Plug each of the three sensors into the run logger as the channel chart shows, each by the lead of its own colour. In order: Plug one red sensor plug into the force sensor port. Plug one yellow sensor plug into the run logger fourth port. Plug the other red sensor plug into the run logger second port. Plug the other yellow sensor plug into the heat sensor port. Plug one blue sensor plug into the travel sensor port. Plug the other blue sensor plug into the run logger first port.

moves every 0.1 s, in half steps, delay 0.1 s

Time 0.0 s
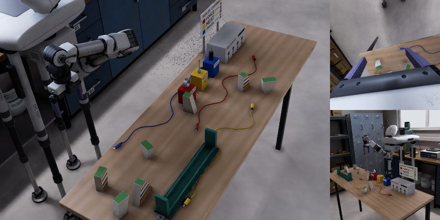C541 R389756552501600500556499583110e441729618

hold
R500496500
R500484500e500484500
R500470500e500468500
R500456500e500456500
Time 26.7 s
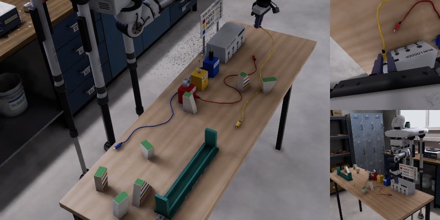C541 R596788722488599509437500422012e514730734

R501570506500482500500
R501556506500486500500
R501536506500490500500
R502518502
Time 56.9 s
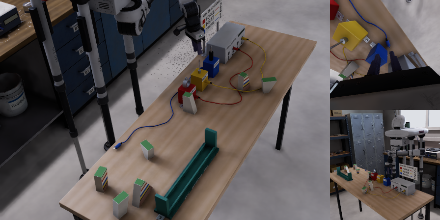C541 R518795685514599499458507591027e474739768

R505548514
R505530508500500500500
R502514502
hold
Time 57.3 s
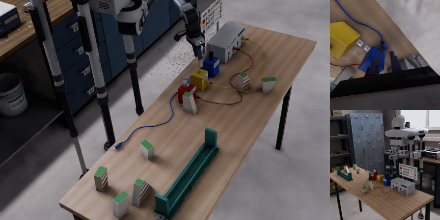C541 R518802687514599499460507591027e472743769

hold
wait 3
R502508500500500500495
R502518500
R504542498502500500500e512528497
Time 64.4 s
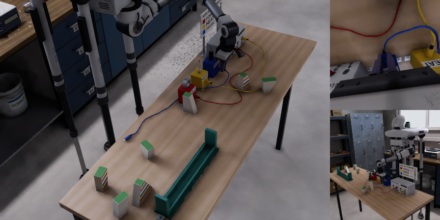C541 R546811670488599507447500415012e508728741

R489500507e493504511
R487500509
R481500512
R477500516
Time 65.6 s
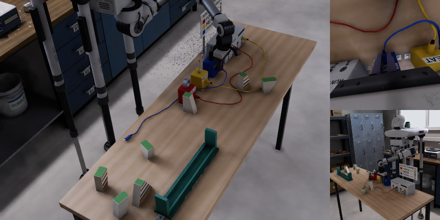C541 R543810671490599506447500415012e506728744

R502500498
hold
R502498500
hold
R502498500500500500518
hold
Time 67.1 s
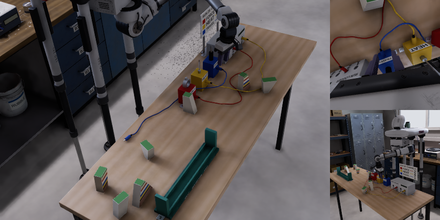C541 R545792662488599506423495437036e510722736

R454462412484590503500
R446472406484590503500
R439480405486590503500
R435482405486590503500
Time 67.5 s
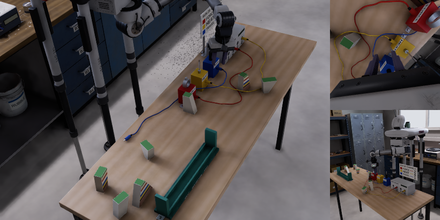C541 R536784644489599503401489496036e517724727

R430488408486590501500
R426492412484590501500
R422496414486590501500
R420498417486590499500
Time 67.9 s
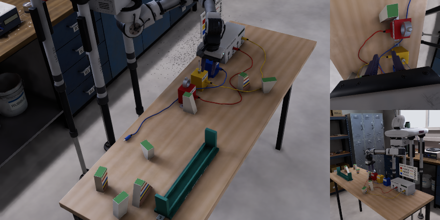C541 R521782625489599500419491558036e524729713

R419502419486590499500
R417502421484590499500
R413506425484590497500
R410510430486590497500
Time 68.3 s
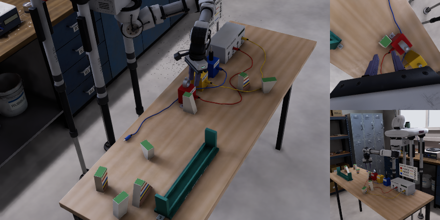C541 R504782608489599498471499596036e528733695

R406516438486590497500
R403520444486590497500
R401524448486590495500
R399524449485590493500
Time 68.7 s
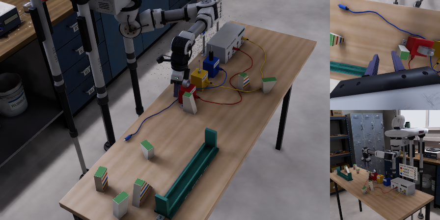C541 R484786595489599495535509593036e529738677

R399524449485588493500
R399524451486588495500
R401526450485590493500
R405530452485590493500
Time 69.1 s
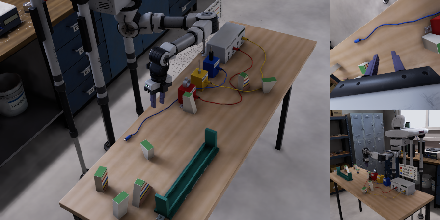C541 R464791585489599492584513553036e525742657

R414538457485590491500
R424544460485590491500
R433550464485588491500
R437550465485586491500
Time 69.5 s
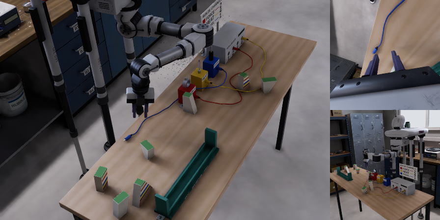C541 R446799576489599490599510490036e519747641

R445546471487576491500
R456538478489562493500e472522460
R473524486492540495500
R487512493496520496500
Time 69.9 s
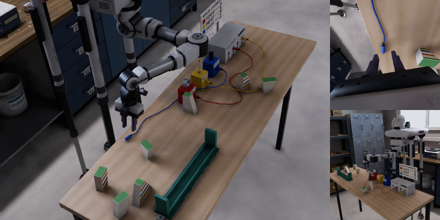C541 R436808570489599487582502442036e513751633

R496504498498508498500
hold
R500500500
hold
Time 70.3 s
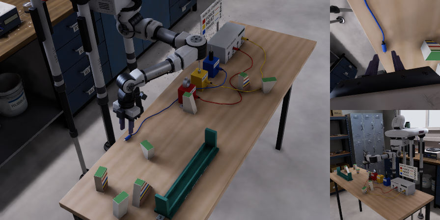C541 R435809570489599486578500438036e513751632

hold
R500506500500500500494
R500514500
R500530502500502502500
R500542502
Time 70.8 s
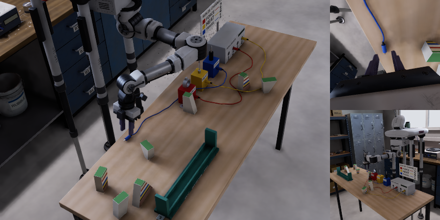C541 R435812570489598487578500437032e513752633

R502544502
R502538502
R500524500
R500512500
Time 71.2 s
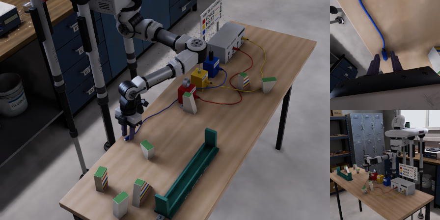C541 R435820570488598487578501437030e513756633

R500504500
hold
R500500500500502500470
hold
hold
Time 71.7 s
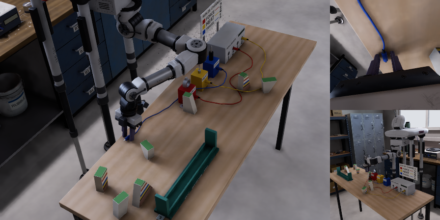C541 R435820570488598487577501436030e513756633

hold
hold
hold
R500498500
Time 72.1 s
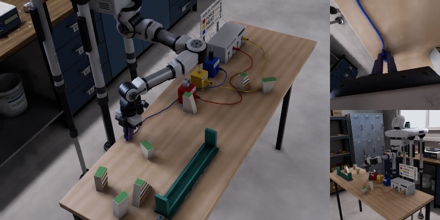C541 R435820570488598487577501436012e513756633

R502490504
R505476508
R509452515
R512434519
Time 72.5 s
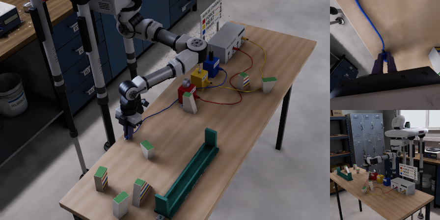C541 R436817571488598487577501436012e514754635

R510442519e509476513
R507464511
R503484506
hold
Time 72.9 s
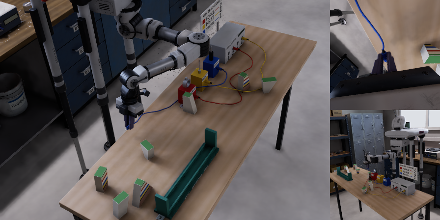C541 R437807575488598487577501436012e516750637

R500500500
hold
hold
hold
R502496504500496500500
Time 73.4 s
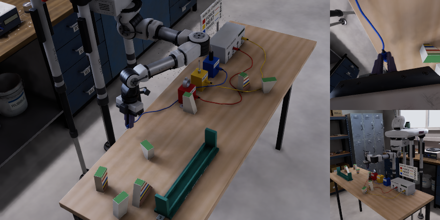C541 R438806575488598487577501436012e516750637

R507488509502490500500
R518472523504476504500
R529454538507462505500
R541436555509446507500
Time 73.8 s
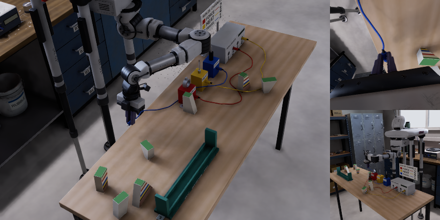C541 R441801579488598487586504450012e519747642

R548424564513436509500
R552418568513432509500
R552416570513430509500
R552416572515428509500
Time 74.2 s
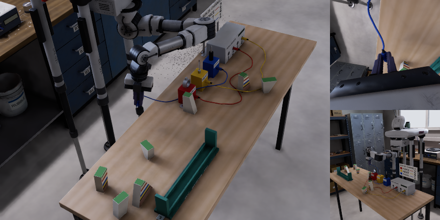C541 R451785593488599489599511495012e525739658

R552416572515428507500
R556420571515430507500
R562428571513430507500
R573440572513428507500
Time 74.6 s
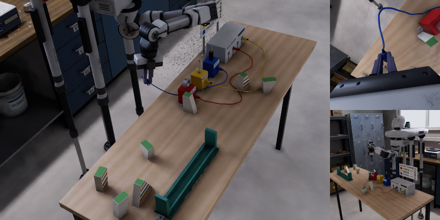C541 R463768607488599492588515545012e528730679

R581450573515428507500
R585458573515428507500
R589462573514430505500
R591464574514430503500
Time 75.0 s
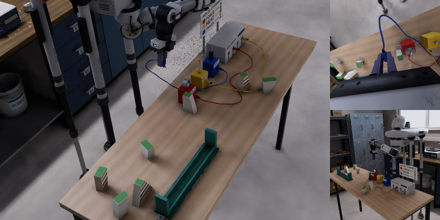C541 R480759622487599495554512584012e525726704

R591466574512430503500
R591470572512428503500e457480600
R594478568514428503500e455478584
R598494562514430503500e456480570
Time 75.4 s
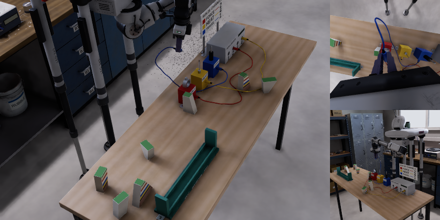C541 R499753637487599497505504600012e517722724

R601508555512430501500
R605522551514430501500
R607530547514430501500
R608536543514430501500
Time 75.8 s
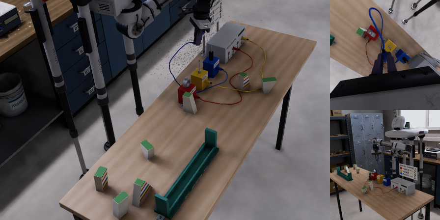C541 R520757648486599500456494590012e510720734

R608536543514428499500
R604538545514428497500
R601540547514430497500
R591550552512430497500
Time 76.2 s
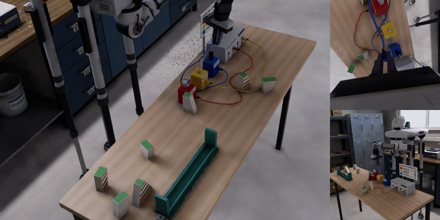C541 R541764658486599502418487555012e508719736

R579560557514430497500
R568570564514430497500
R560576569514430497500
R558580571514430497500
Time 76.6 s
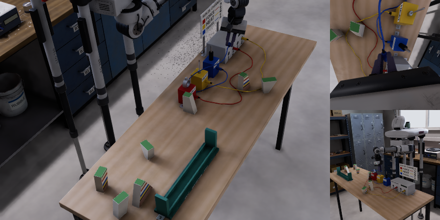C541 R556778671485599505401485507012e507722738

R556580571514430495500
R554578572514430495500
R548578570514430495500
R532576563514430495500
